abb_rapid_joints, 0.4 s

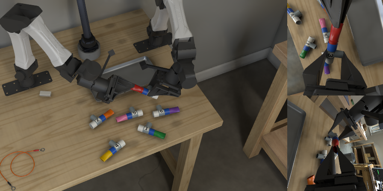R joints 38 2 139 -26 72 104, 345 43 932, 49 78 -40, 51 12 85, 11. L joints 14 21 91 68 65 74, 375 109 904, -10 -42 -90, -88 47 -11, 45. Camera 1245 -395 2139, -54 30 -78, 44 90 4
T_ROB_R: MoveAbsJ [38.2,2.0,138.9,-25.9,72.0,103.7], vmax, fine, tool0;
T_ROB_R: g_MoveTo 11.4;
T_ROB_L: MoveAbsJ [13.6,20.9,91.4,67.8,64.6,74.2], vmax, fine, tool0;
T_ROB_L: g_MoveTo 44.8;

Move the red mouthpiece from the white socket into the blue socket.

T_ROB_R: MoveAbsJ [38.4,3.1,135.8,-23.9,72.8,91.2], vmax, fine, tool0;
T_ROB_R: g_MoveTo 6.8;
T_ROB_L: MoveAbsJ [13.5,20.7,91.5,66.4,64.5,73.0], vmax, fine, tool0;
T_ROB_L: g_MoveTo 40.1;
